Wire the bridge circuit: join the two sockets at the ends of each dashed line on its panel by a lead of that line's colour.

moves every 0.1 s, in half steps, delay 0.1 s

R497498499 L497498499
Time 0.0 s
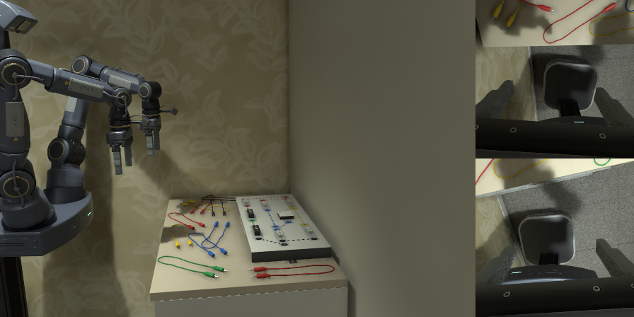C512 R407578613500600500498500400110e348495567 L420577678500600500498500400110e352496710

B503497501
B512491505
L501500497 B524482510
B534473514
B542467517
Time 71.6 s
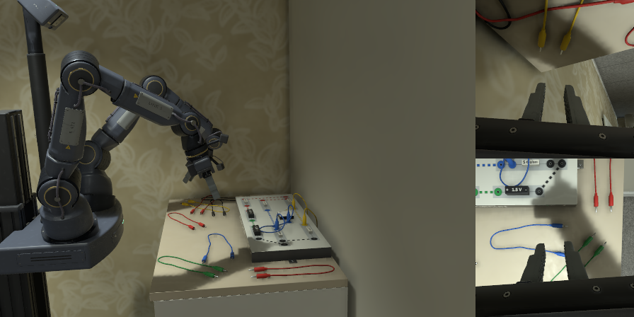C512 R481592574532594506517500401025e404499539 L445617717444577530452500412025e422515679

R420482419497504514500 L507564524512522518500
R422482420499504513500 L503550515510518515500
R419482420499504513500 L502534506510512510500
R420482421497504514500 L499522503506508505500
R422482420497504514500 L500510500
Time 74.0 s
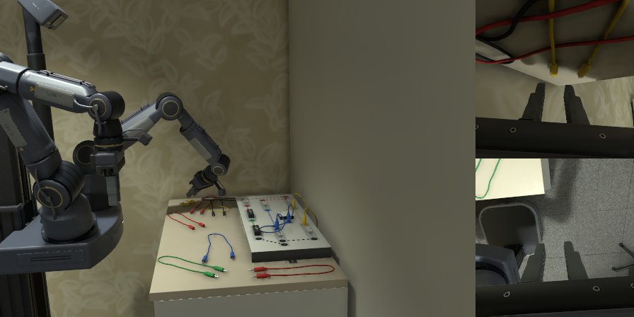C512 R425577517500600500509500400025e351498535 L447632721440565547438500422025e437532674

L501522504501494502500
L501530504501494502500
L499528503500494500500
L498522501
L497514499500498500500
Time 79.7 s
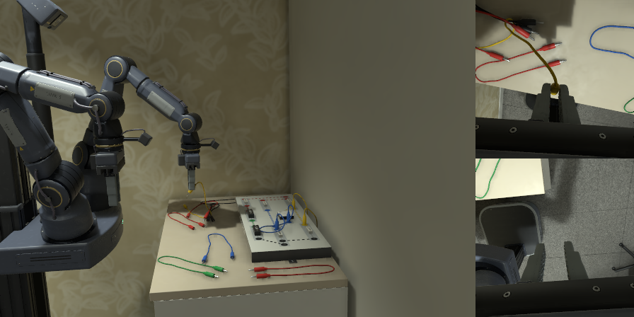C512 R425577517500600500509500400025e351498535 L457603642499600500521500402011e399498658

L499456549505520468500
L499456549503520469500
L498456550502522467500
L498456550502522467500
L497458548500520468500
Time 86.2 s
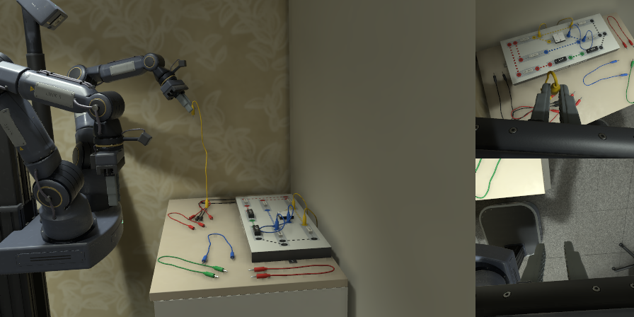C512 R425577517500600500509500400025e351498535 L459538675560577478466500406011e348506705

hold
hold
hold
hold
hold
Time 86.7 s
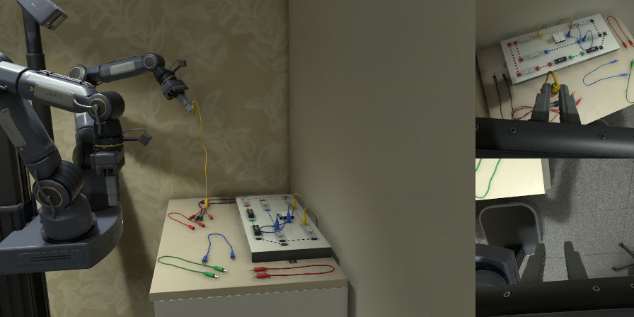C512 R425577517500600500509500400025e351498535 L459538675560577478466500406011e348506705

hold
hold
hold
hold
hold
hold
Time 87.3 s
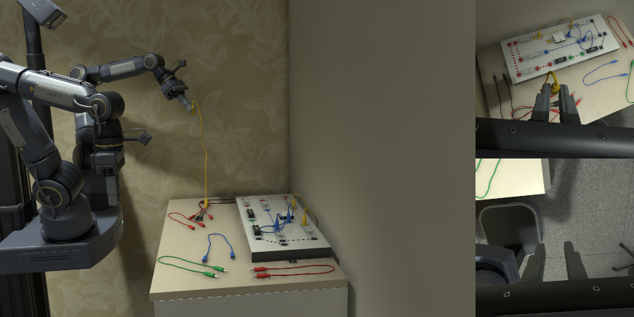C512 R425577517500600500509500400025e351498535 L459538675560577478466500406011e348506705

hold
L499500496
L502500474
L504500446
L505500419500502500500
L508502405
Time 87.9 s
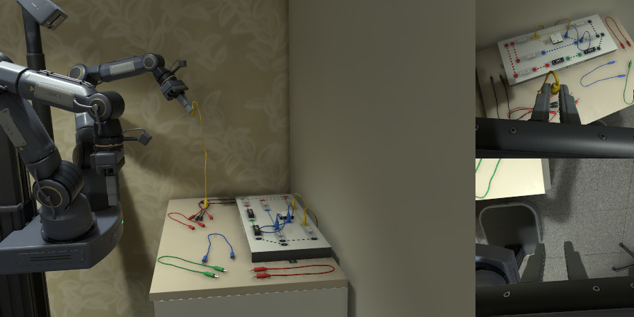C512 R425577517500600500509500400025e351498535 L459538669560577479466500406011e350505704

L517504404499502498500
L530510412
L548518438
L562524467500502500500
L577530496
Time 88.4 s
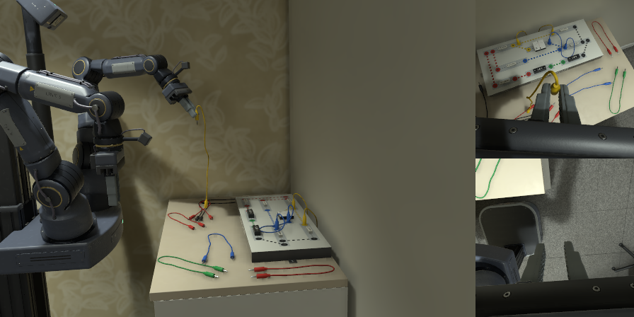C512 R425577517500600500509500400025e351498535 L466541647560577478465500406011e360498693

L586534516499502498500
L589538531499502498500
L588540537
L588544537500502500500e582504454
L586546534
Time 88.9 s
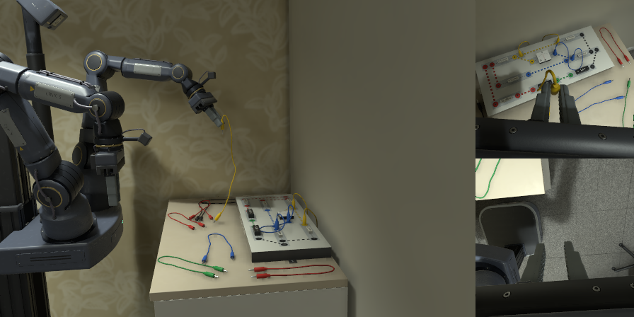C512 R425577517500600500509500400025e351498535 L489550650559577476463500407011e377493677

L586550531501502497500
L582552529
L580558528
L580560525500502500500
L576560523
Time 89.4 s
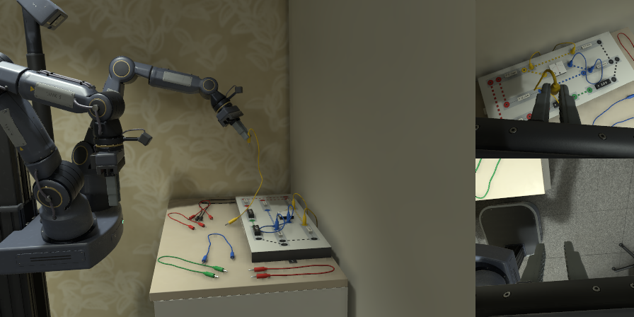C512 R425577517500600500509500400025e351498535 L512565658559577476462500408011e401500671

L576564523499502498500
L572568524
L567570524
L565572524500502500500
L562576523
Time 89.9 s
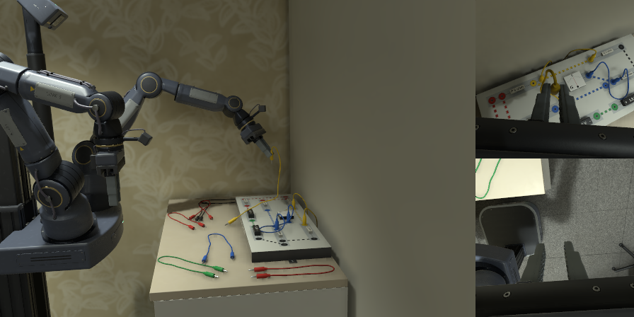C512 R425577517500600500509500400025e351498535 L532583664558577474460500408011e423515673

L555580523
L549586522501500497500
L542588520501502497500
L533590516
L520584511
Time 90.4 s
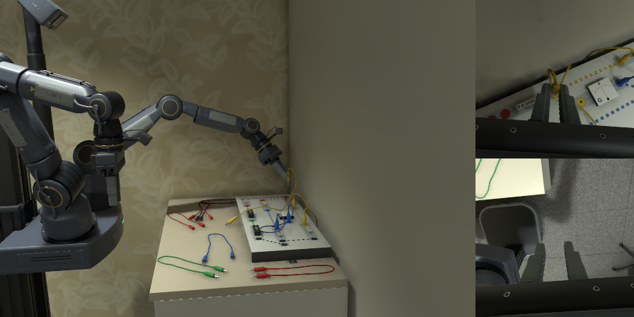C512 R425577517500600500509500400025e351498535 L547605670558577473459500409011e438536676

L505568504e520544501
L498546501e511526498
L497530499
L497516499
hold
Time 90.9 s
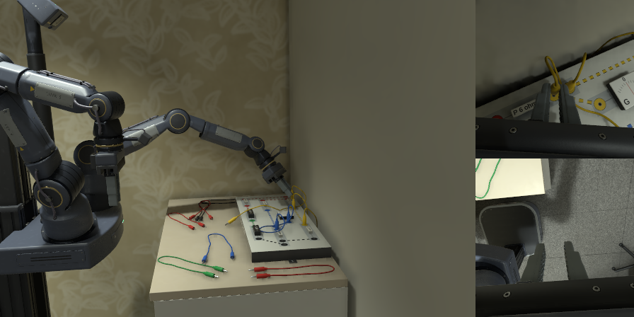C512 R425577517500600500509500400025e351498535 L550622671558577473458500409011e443547677

hold
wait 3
L498496501
hold
hold
hold
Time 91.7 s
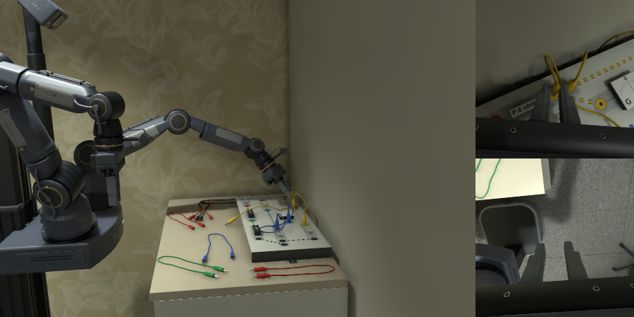C512 R425577517500600500509500400025e351498535 L549623672558577473458500409011e443547677

hold
L496500501
L496504501
L496508501
L497510499
L498510501
L498508501
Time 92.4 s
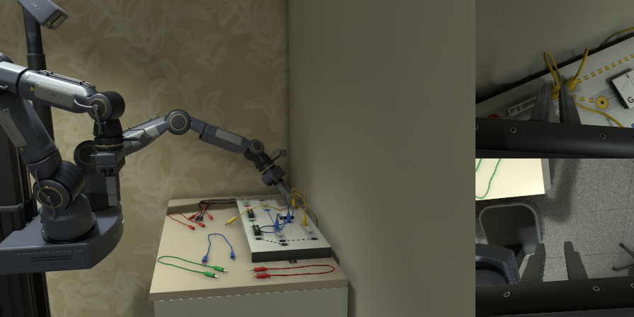C512 R425577517500600500509500400025e351498535 L549625671558577473458500409011e443548678

L498508501
L496510501
L496512501501500502500
L494514502501502504500
L494514502
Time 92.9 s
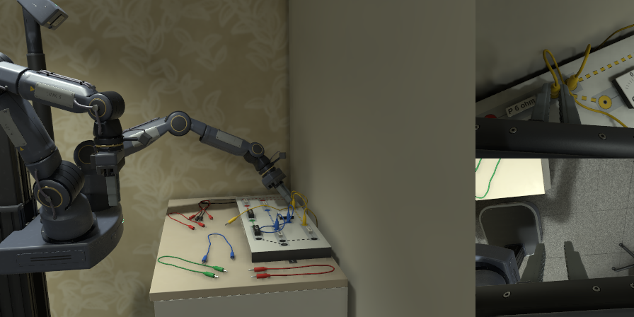C512 R425577517500600500509500400025e351498535 L549627671558577473458500409011e444549678

L492516503
L494518502501500504500
L494522502
L491524501
L491524501501500504500
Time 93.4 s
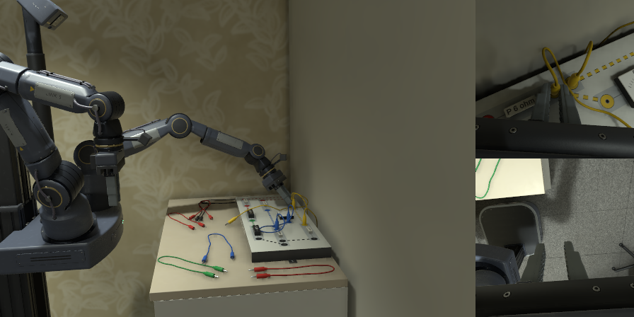C512 R425577517500600500509500400025e351498535 L549629671558577473458500409011e444551678

L489530502502502506500
L489534502501502509500
L487536502
L501500502500500500500
hold
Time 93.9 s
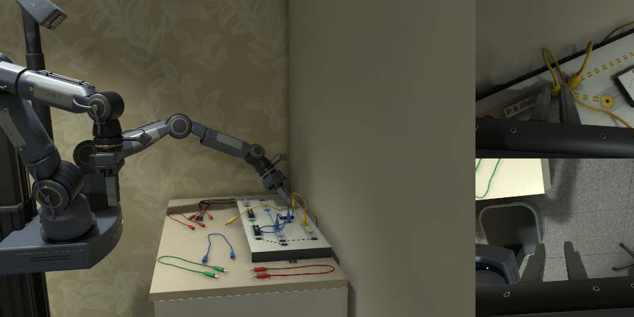C512 R425577517500600500509500400025e351498535 L549629671558577472457499410011e445552678

hold
hold
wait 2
L499498503
L498496501
hold
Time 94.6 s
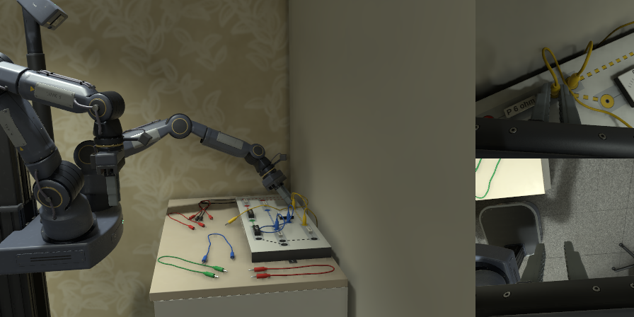C512 R425577517500600500509500400025e351498535 L549629671557577472457499410011e444552679

hold
L499496503500500500514
hold
hold
hold
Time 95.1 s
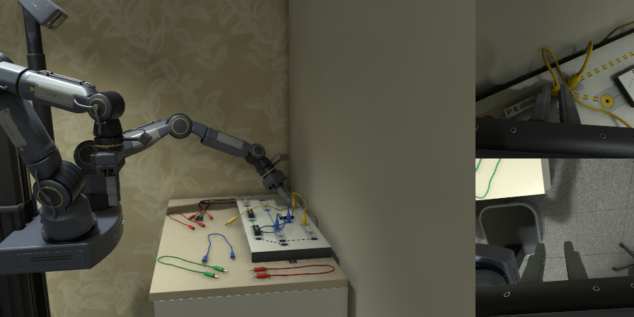C512 R425577517500600500509500400025e351498535 L549629672557577472457499410012e444552678

hold
hold
L496496498
L486478500503494505500
L472460505506488513500
L453444503509482520500
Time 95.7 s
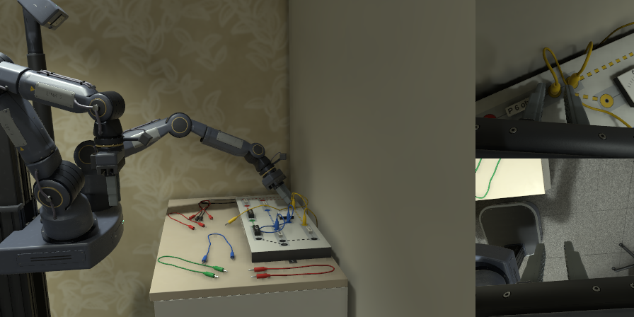C512 R425577517500600500509500400025e351498535 L548627672557578474459499409025e444549678

L437442500511478527500
L427444489509476528500
L420454482508476529500
L418468476507476532500
L416476470507476532500
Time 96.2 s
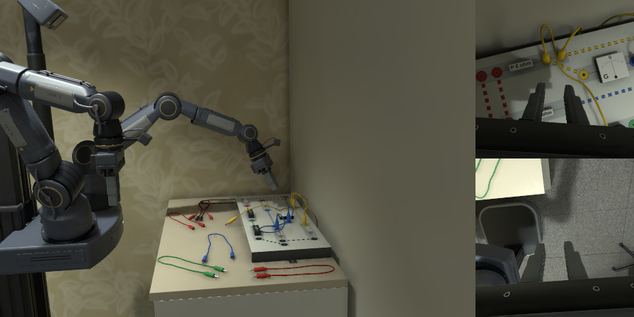C512 R425577517500600500509500400025e351498535 L532613670541590490477499403025e436530664

L415486464504476531500
L414496459504476531500e479478444
L417506457503476532500e486488447
L422514456500476532500e491498455
L427524460499476530500
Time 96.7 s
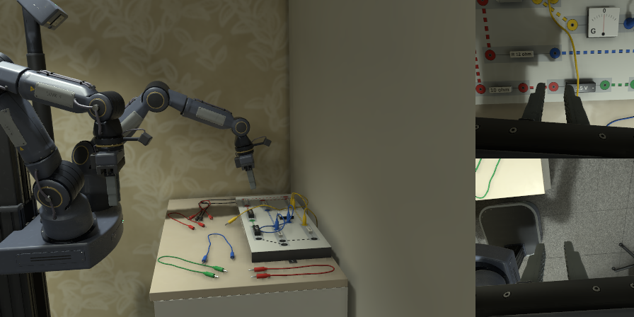C512 R425577517500600500509500400025e351498535 L511610660516599500499500400025e430522650

L431532460497476531500
L441542463496476529500
L453550469495476528500
L464552479494480526500
L479546487495484521500
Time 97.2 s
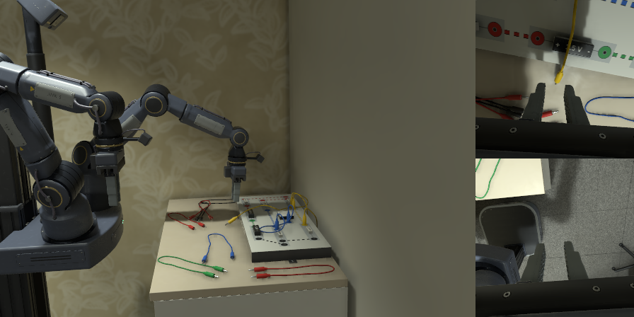C512 R425577517500600500509500400025e351498535 L494620650489599498522500402025e432526643

L488534493496488515500
L494522499497492509500
L497510499
L498502501
hold
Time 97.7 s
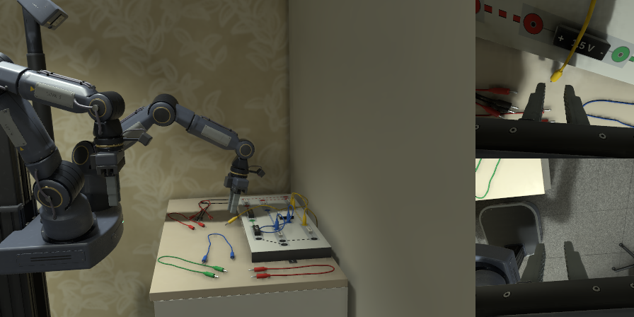C512 R425577517500600500509500400025e351498535 L492628648477597493531500405025e437533644

hold
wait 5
L498510501500512500500
L500520500498524501500
L500530500498530501500
L498530501500528500500
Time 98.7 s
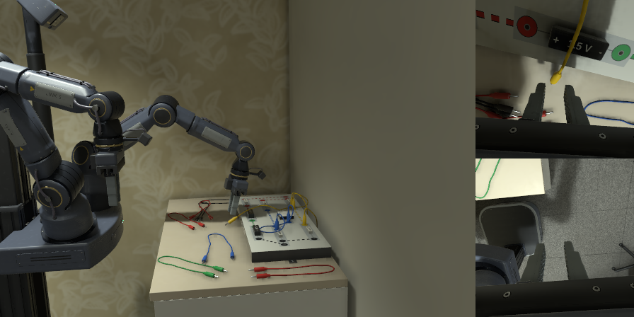C512 R425577517500600500509500400025e351498535 L492631648476597495523500403025e438535644

L497526502500522500500
L498516501500514500500
L498506501500508500500
hold
hold
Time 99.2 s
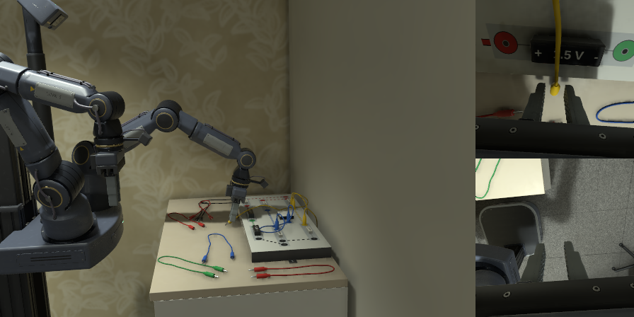C512 R425577517500600500509500400025e351498535 L492636648475597499506500400025e440538644

L498498501500500500475
hold
hold
hold
hold
hold
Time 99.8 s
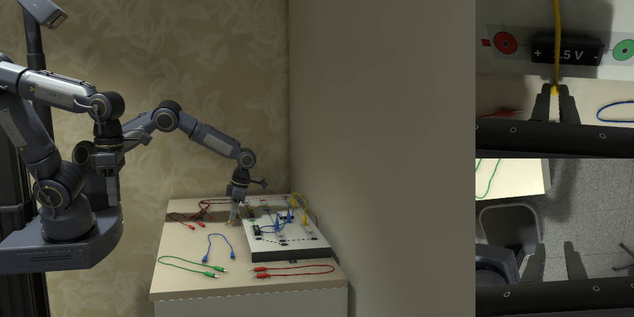C512 R425577517500600500509500400025e351498535 L492636648475597499505500400011e440538644

L498496501
L498472501501502494500
L500444500499506488500
L504416499500508483500e461438493
L512400499500510478500e453432495
L523392499499512477500e455438502
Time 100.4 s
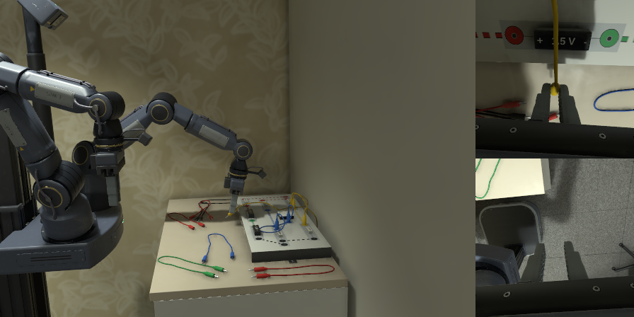C512 R425577517500600500509500400025e351498535 L492626648482598500502500400011e434530643

L532396500499512477500
L546400500500512476500
L558406499499514474500
L572414499495516472500
L583428504494514470500
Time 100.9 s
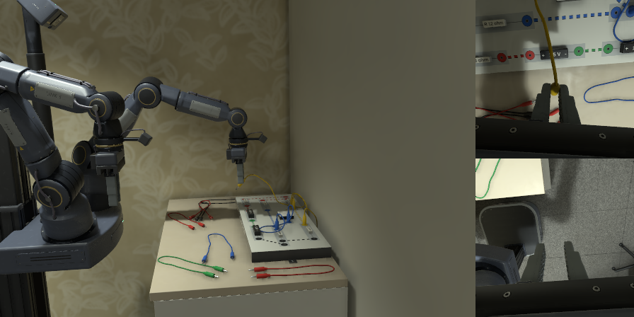C512 R425577517500600500509500400025e351498535 L503599647505600500490500400011e425517645

L597448507495516467500
L604470507495516467500
L600502509492516467500
L590534511490516468500
L572564514490516468500
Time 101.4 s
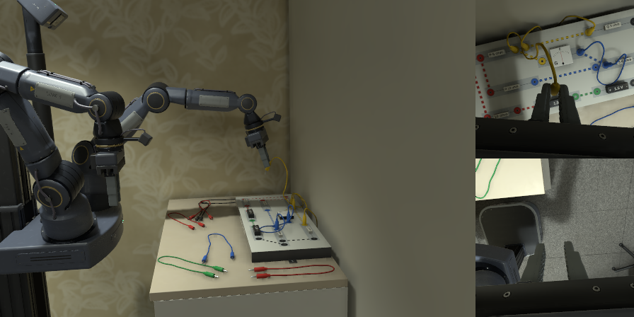C512 R425577517500600500509500400025e351498535 L529588649532595492476500403011e432524652

L552584516491516470500
L526598516491514472500e516522538
L507600517490512475500e512520545
L494592516491510480500
L489570512493508486500
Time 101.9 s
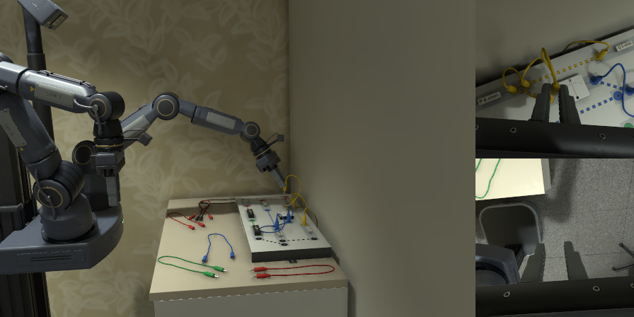C512 R425577517500600500509500400025e351498535 L541610652553582479462500407011e437531662

L488550508496506491500
L491532504498504494500
L492516503
hold
hold
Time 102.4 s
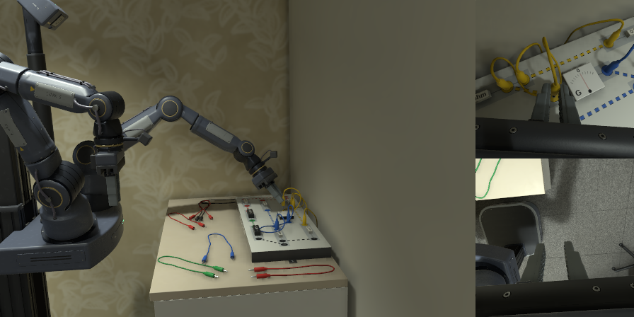C512 R425577517500600500509500400025e351498535 L539622654558577473458500409011e439535671

hold
L492504498
L489508498
L498508501
L512506504
L523504506
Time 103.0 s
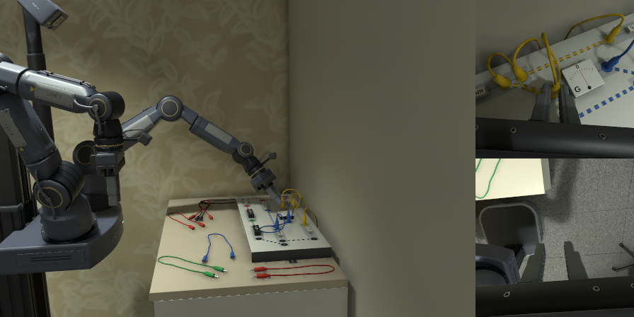C512 R425577517500600500509500400025e351498535 L538624654558577473458500409011e439535672

L526500506
L519494506
L508490504
L490490500
L475490495
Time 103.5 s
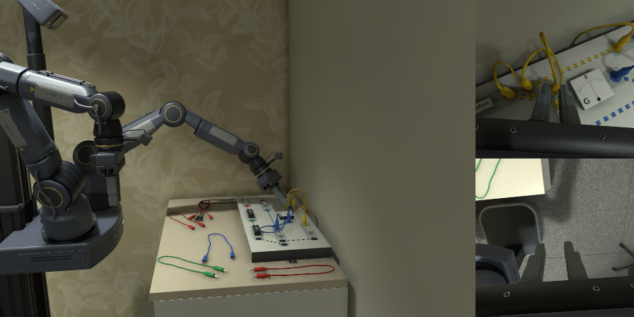C512 R425577517500600500509500400025e351498535 L544624655558577473458500409011e441540671

L473492492
L478494493
L489498498
hold
hold
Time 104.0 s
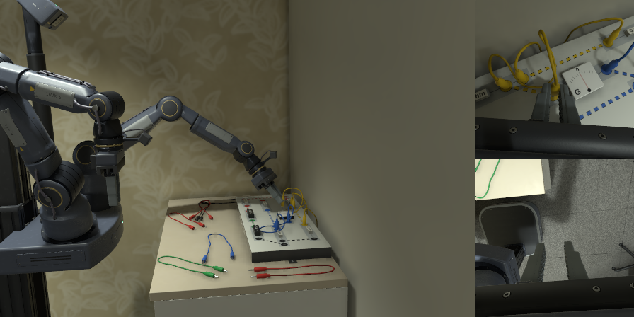C512 R425577517500600500509500400025e351498535 L539622654558577473458500409011e439535671

hold
L497500502
L497502502
L497506502
L498508501
L498510501
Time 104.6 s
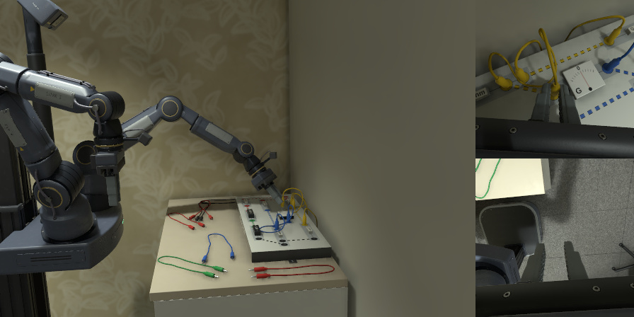C512 R425577517500600500509500400025e351498535 L539623654558577473458500409011e439535672

L498510501
L498510501
L497514502
L495518503
L494516502499500503500
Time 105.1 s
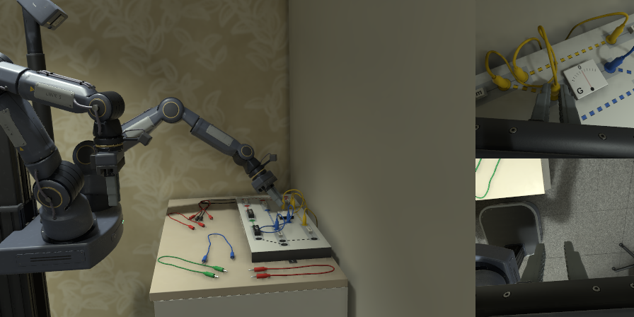C512 R425577517500600500509500400025e351498535 L539626654559576473458500409011e440537673

L492516503501500504500
L492516503
L492520503
L492526503
L494524502501502504500
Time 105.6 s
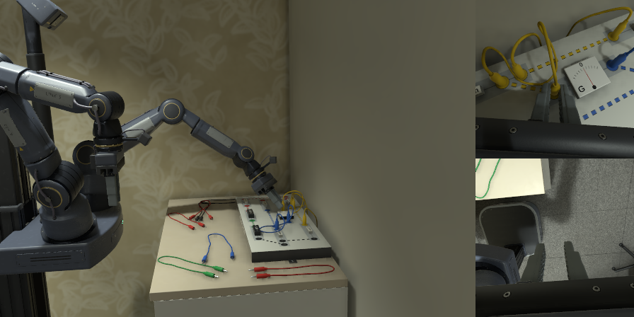C512 R425577517500600500509500400025e351498535 L539628654559576473458500409011e440538673

L494524502
L491526501502502506500
L488532501
L487536502501502509500
L487538502
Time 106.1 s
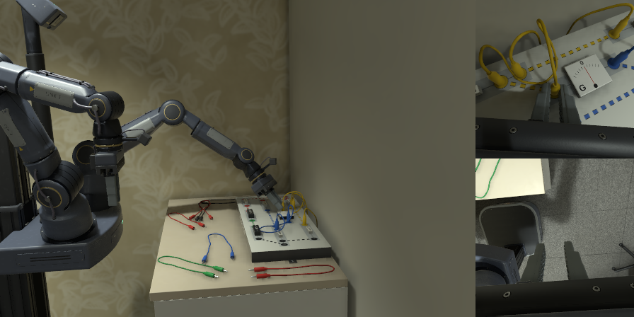C512 R425577517500600500509500400025e351498535 L539629654559576472457500410011e440539674

L501500502500500500500
hold
hold
hold
hold
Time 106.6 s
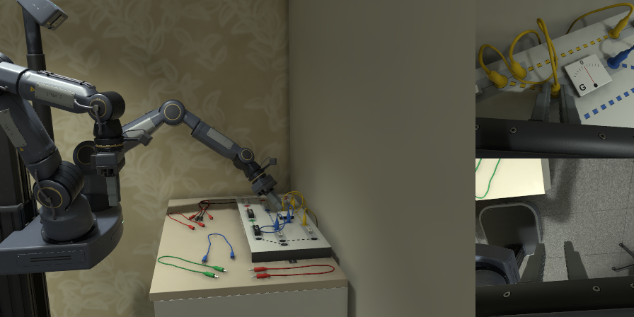C512 R425577517500600500509500400025e351498535 L539629654558576472457499410011e440539675

L501498502
L501496502
hold
hold
L501496502501500497514
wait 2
L500496500
hold
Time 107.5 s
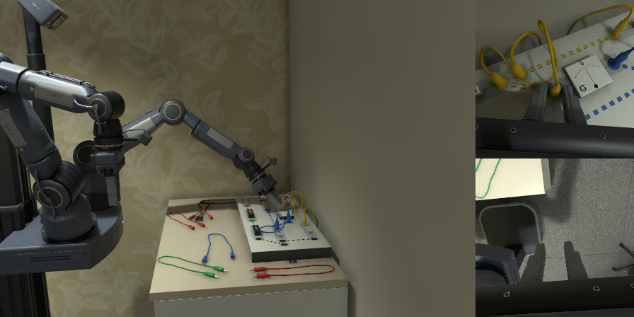C512 R425577517500600500509500400025e351498535 L539628654559576472457500410025e440539675

hold
L492490503498496504500
L485478506496490512500
L472466509494486519500
L462458511491482526500
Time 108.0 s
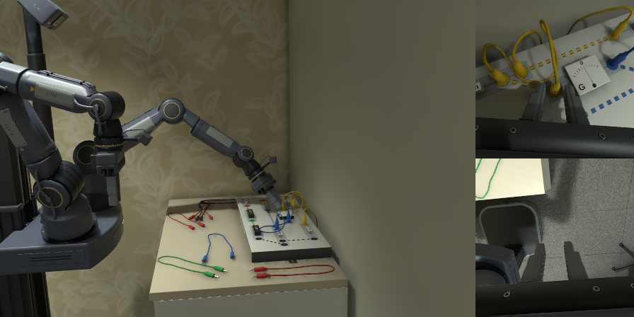C512 R425577517500600500509500400025e351498535 L538627655557578473460497408025e439537673

L450458515489478530500
L444462514489478530500
L440468514489478530500
L437472514490478531500
L434478513490478531500
